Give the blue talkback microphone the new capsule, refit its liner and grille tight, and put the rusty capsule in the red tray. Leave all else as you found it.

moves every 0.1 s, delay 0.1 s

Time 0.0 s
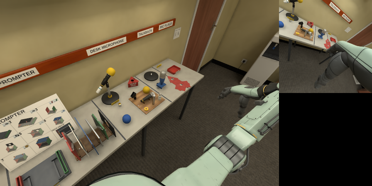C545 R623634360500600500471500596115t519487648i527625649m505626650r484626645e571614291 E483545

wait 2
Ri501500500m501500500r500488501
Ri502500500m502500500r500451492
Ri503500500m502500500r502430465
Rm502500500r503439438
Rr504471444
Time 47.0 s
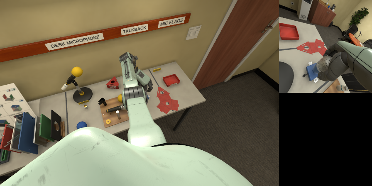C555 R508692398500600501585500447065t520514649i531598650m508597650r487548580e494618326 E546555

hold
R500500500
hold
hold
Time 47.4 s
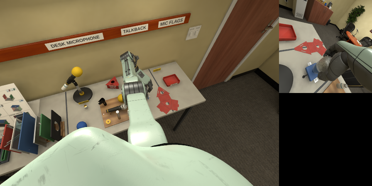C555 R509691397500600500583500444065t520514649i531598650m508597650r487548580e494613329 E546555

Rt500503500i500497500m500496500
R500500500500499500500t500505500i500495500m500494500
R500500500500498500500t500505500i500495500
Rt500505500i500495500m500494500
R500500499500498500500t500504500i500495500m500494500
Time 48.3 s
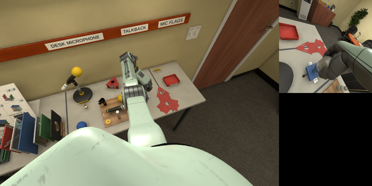C555 R508691397500600500587500451051t520520649i531589650m508591650r487548580e494619325 E546555

R500500500501481500500t501522496i499490498m500488497r500500496
R500500500500481500500t502530494i499486497m499485496
R500499500500476500500r500500496
R500499499500470500500t501529493i498485497m499485496r500500497
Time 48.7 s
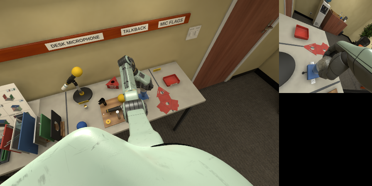C555 R509691398500600500599500484048t520521649i531587650m508589650r487549576e494635312 E546555

R500499499500467500500r500500497
R500499499501465500500r500501497
R501499499501462500500
R501499499500461500500r500501497
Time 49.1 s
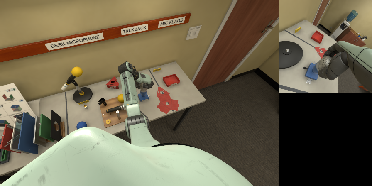C555 R508691397500600500596500529047t521522649i530587650m508588650r487549573e497645301 E546555

R501499499500463500500
R502499499501465500500t499529493r500501497
R502499499501465501500
R502499499500467501500
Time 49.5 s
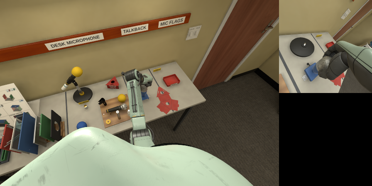C555 R508691397501600500564500577047t522521649i530587650m508588650r487550570e502653288 E546555

R502499499500468501500r500501499
R503499499500468501500
R503498500500468501500
R503498500500469501500
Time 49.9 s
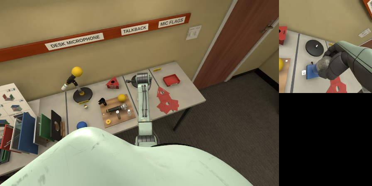C555 R508691397501600500512500599047t522521649i531587650m508588650r487551568e509656283 E546555

R503498500500469501500
R503498500500467501500t497529493i499486497
R503498501500467501500
R503498501500466501500
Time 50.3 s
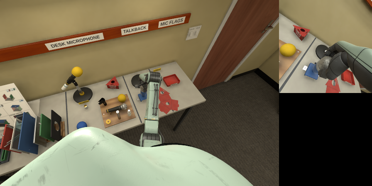C555 R508691397501600500463500593047t521521649i531587650m508588650r487551568e515653288 E546555

R503498501499465501500
R504498502499464500500
R504498502499463500500
R503497502499464501500
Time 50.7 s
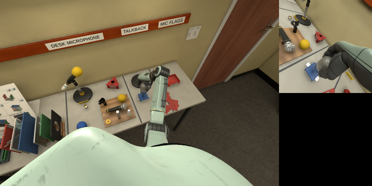C555 R508691397501600500424500565047t521522649i531587650m508588650r487551568e519648297 E546555

R503497503499465501500
R503497503499467500500
R503497503500473500500
R502497503500478500500
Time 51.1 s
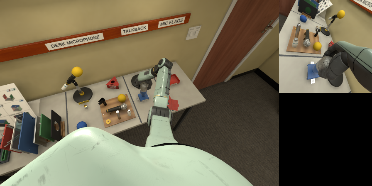C555 R508691397500600500401500512047t521522649i531587650m508589650r487551568e523632315 E546555

R502497503499480500500
R502497504499481500500
R502497504500482500500
R502497503500489500500
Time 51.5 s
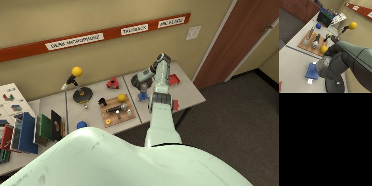C555 R508691397500600500401500484047t521522649i531587650m508589650r487551568e523623323 E546555

R501497503500496499500
hold
hold
R501499503500502500500t498516497i499492498m500491497
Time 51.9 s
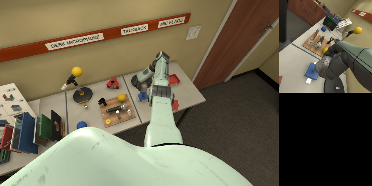C555 R508691397500600500404500474047t521522649i531587650m508589650r487551568e523617327 E546555

R501500504t500501500i500499500m500499500
R501500503500502500500t500499500i500501500m500501500
R501500503
R501500502499502500500t499499500i499500500
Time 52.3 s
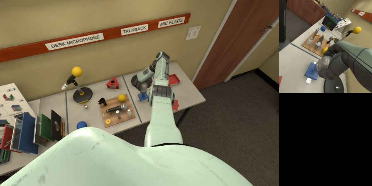C555 R508691397500600501403500475051t522521649i532590650m508591650r487551568e523617327 E546555

R501500501499504500500t499499500i499500500m499500500
R501500500499511500500t499495500i499503500m500504500
R501500499500518500500t499493500i499508500m500508500r500498505
R501499499500521500500t499495500i499508499m500507500r500497508
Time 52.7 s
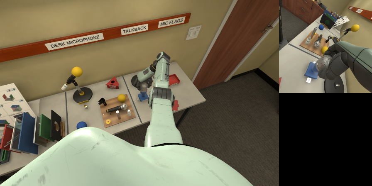C555 R508691397500600500401500483054t521519649i531592650m508592650r487551568e523621324 E546555

R500499499500521500500m500503500r500497508
R499500500500522500500i500500499r500499507
R499501500500527500500
R500501499500532500500
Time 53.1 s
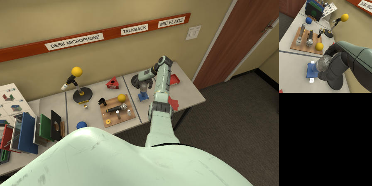C555 R508691398500600500402500522066t520514649i531599649m508598650r487548578e522637310 E546555

R500500499500534500500i500499501r500500501
R500500499500534500500
R500500500501535500500
R499501500501536500500
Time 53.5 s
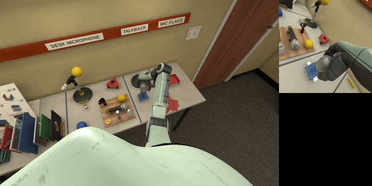C555 R509691397500600499427501568065t520514649i531598650m508598650r487548579e518649296 E546555

R499500500500534500500
R500500500500533500500
R500500500500533500500
R500501500500532499500
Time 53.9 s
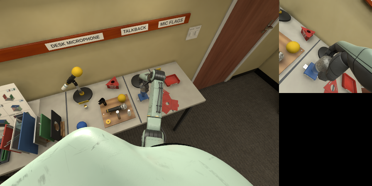C555 R509691397499600500472500596065t520514649i531597650m508598650r487548579e512655286 E546555

R500501500500531499500
R499501500500532499500
R499501500500532499500
R500500500500531499500
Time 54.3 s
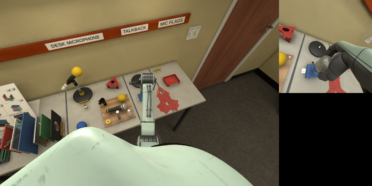C555 R509691397500600500515500599065t520514649i531597650m508598650r487548579e508656284 E546555

R500500501500532499500
R499500501499533500500
R499501500499534500500
R500500500499535499500
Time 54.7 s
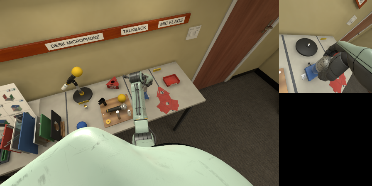C555 R508691398499600501566500575065t520514649i531597650m508598650r487548579e502653289 E546555

R500500500499537499500
R499500500499538500500
R499500500499538500500
R500500500499536499500
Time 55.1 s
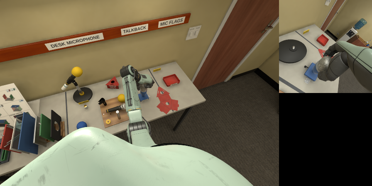C555 R509691397499600501594500534065t520514649i531597650m508598650r487548579e497647299 E546555

R500500500499533500500
R500500500499530500500
R500499500499525500500
R500499500499520500500
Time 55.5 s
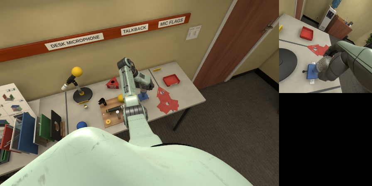C555 R509692397500600501598500483065t520514649i531597650m508598650r487548579e494634313 E546555

R500499500500517500500
R500499500500516501500
R500500500499517501500
R501499500499514500500
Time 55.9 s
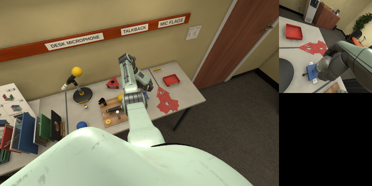C555 R508691398500600500588500452065t520514649i531597650m508598650r487548579e494618326 E546555

R501499500500507500500
hold
hold
Rt500501500i500499500m500498500
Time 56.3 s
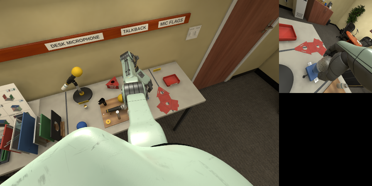C555 R509691397500600500583500444065t520514649i531597650m508598650r487548579e494614328 E546555

R500500500500499500500t500505500i500495500m500495500
R500500500500498500500m500494500
R500500500500498500500t500505500i500495500m500494500
Rt499504500i500494500m500494500
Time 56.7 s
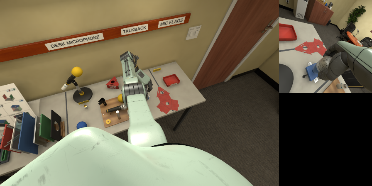C555 R509691397500600500583500445057t520517649i531594650m508594650r487548579e494615328 E546555

R500499500500497500500t499504500i500494500m500494500
R500500500500490500500t500499500i500494500m500499500
R500500500500484500500t500501500i500498500m500498499
R499500500500481500500t501512498i500494498m500493497r500500499
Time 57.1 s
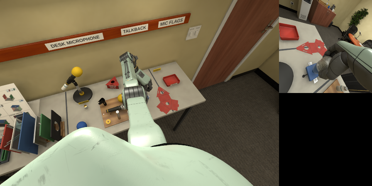C555 R509691397500600500588500452051t520519649i531588651m508590651r487548579e494620325 E546555

R499500500500480500500t501523496i499490498m500488497r500500496
R500499499500480500500t502530494i499486497m500485496
R500499499500475500500t501528494m500486496r500500496
R500499499501470500500t501530493i498485497m500485495r500500497
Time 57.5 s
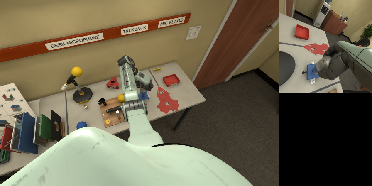C555 R509691397500600499598500480048t521521649i531587650m508588650r487548576e494632315 E546555

R500499499501467500500r500500497
R500499499500464500500r500501497
R501499499500462500500
R501499499501462500500r500501497
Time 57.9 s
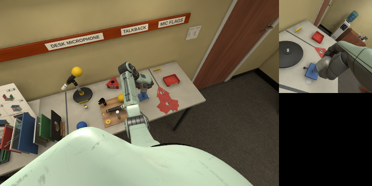C555 R508691397500600499593500537047t521521649i531587650m508588650r487549572e498648297 E546555

R501499499501463500500
R502498499501464500500m499485496r500501497
R502498499500466501500
R502498499500467501500
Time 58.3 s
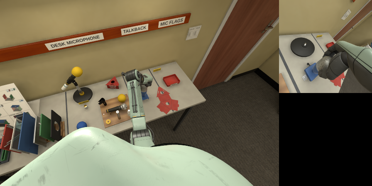C555 R508691397501600500558500582047t522521649i531587650m508588650r487550569e504654286 E546555

R502498499501468501500t499529493r500502499
R502498499501468501500
R503498500500468500500
R503498500500469501500
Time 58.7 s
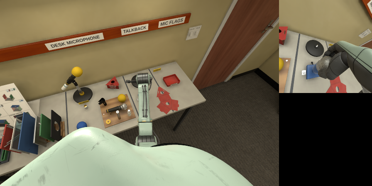C555 R508691397501600500511500599047t522522649i531587650m508588650r487552567e509656283 E546555

R503498500500469501500
R503498501500468501500t498529493
R503498501499467501500
R503498501499466501500
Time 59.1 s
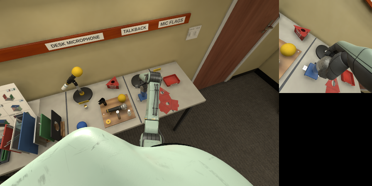C555 R508691397501600500462500593047t522522649i531587650m508588650r487552567e515653289 E546555

R503498501500464501500
R503497501500463501500
R503497502499463500500t497529493
R503497502499464500500
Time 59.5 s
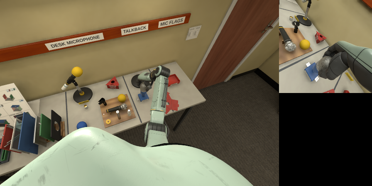C555 R508691397501600501423500564047t521522649i531587650m508588650r487552567e519647298 E546555

R503497503499466501500
R503497503499468501500
R503497503500474500500
R502496503500479500500
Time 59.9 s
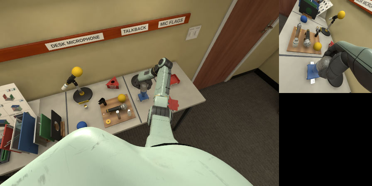C555 R508691397500600500401500516047t521522649i531587650m508588650r487552567e523635313 E546555

R502497503499480500500
R502497504499480499500
R502496504500482499500
R502494503500490500500
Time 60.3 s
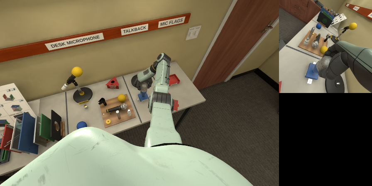C555 R508691397500600500401500483047t521522649i531587650m508589650r487552567e523622324 E546555

R502493503t496528493
hold
R501493503
hold
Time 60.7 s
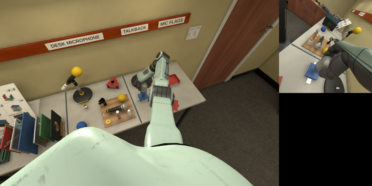C555 R508691396500600500403500474047t520522649i531587650m508589651r487552567e523618326 E546555

R501493504
R501494504t498520496i499489498m500489497
R501497504t499506499i500497499m500497499
R501500504t500499500i500501500m499500500
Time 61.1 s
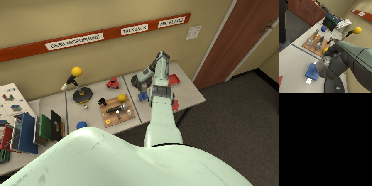C555 R508691396500600500403500474048t520522649i531588650m508589651r487552567e523617326 E546555

R501500503500502500500m499500500
R501500503500503500500t499499500i499500500m499500500
Rt499499500i499500500m501500500
R501500500500504500500t499496500i499502500m501503500
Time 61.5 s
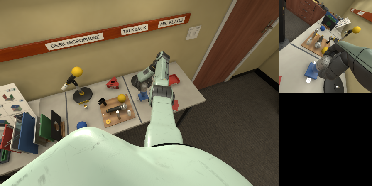C555 R508691397500600500403500476052t520520649i531591651m507591651r487552567e523617326 E546555

R501500500499512500500t500494500i499506499m501507499r500498504
R501500500499519500500t500494500i499508499m500507499r500499506
R500499499500521500500t500497500r500499506
R499500499500522500500i500502500m500501500r500499507
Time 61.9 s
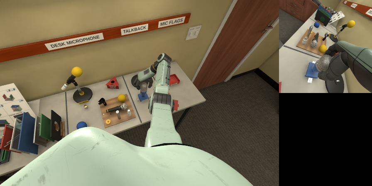C555 R509691398500600500400500497064t519515649i530598650m508598650r487551572e523624321 E546555

R500500499500526500500
R500500499500531500500i501498500r500498505
R500501499500534500500
R500501500501537500500
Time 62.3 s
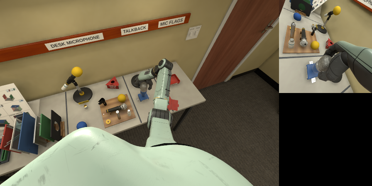C555 R509691397500600499411500545065t519514649i531598650m508598650r487548579e521642304 E546555

R500500500501537500500
R499500500500536500500
R499500500500530500500
R500500500501515500500
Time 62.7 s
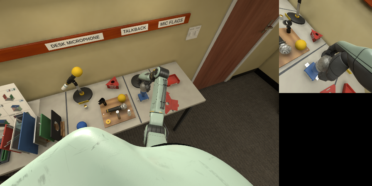C555 R508691397500600500443500582065t519514649i531597650m508598650r487548579e517650294 E546555

hold
R500500501500500499500
R500501500
hold
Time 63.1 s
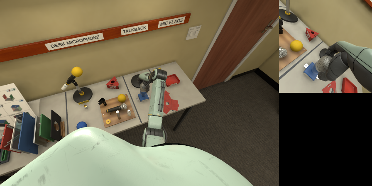C555 R508691397500600500450500586065t519514649i531597650m508598650r487548579e515652290 E546555

hold
R500500500500499500500t500501500i500499500m500498500
Rt500504500i500495500m500495500
R501500500500499500500t500505500m500494500
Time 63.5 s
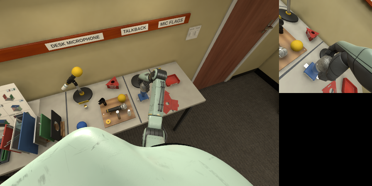C555 R508691397500600500449500586062t519515649i531596650m508596650r487548579e516652291 E546555

R500500500500498500500t500505500i500495500m500494500
R500499500t500504500i500495500m500494500
R500499500500496500500t500504500i500495500m500494500
R500499500500483500500t500504500i500495500m500494500
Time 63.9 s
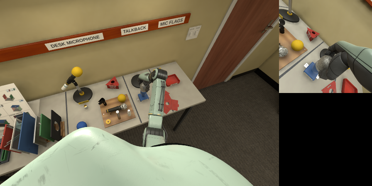C555 R509691397500600500445500584051t520520649i531590650m508589650r487548579e516651291 E546555

R500499500499470500500t500505499i499498500m500497499
R501499500499463500500t501516497i499494499m500493497r500501497
R501499500500461501500t502526495i498489498m500489496r500500496
R500498500500463501500t502527494i499487497m499486495
